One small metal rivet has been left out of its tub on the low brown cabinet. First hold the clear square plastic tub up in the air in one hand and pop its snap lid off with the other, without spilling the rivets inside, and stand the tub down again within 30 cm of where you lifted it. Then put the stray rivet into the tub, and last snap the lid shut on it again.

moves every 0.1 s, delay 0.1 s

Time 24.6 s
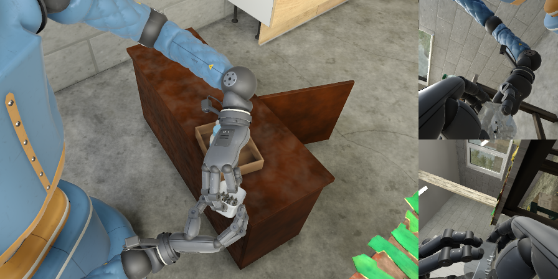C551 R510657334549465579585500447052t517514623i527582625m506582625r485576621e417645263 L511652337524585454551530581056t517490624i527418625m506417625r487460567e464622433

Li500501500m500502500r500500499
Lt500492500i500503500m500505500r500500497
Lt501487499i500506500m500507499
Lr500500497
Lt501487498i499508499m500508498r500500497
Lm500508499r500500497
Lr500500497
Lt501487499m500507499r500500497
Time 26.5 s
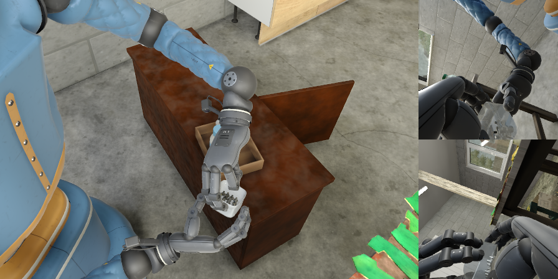C551 R510657334550464579585500447071t517503624i528591625m506591625r484590621e417645263 L511652337524585454551530581054t517488623i527419625m506418625r487458557e464622433

R497500497t500496500i500503500m500504500r500505500 L500495500
R493503491t500491500i501509500m500509500r499509500 L501487503
R489505485t500491500m500509500r499509500 L501476504
R487505482 L501467503
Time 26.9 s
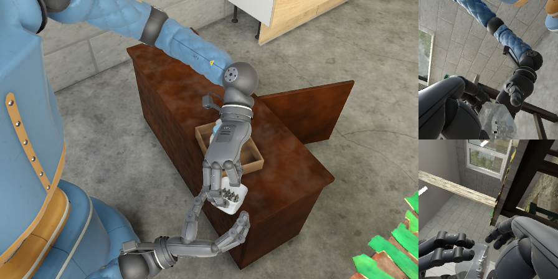C551 R508659330550465579585500447086t516495624i528598625m506598625r483598621e415645259 L512647338524585454551530581054t517488623i527419625m506418625r487458557e466619435

R484505481i500502500 L499468509501498500500
R479503482 L497479523502493500500
R476501482 L494494535503489500500
R476500482 L493508542503486500500e469476534
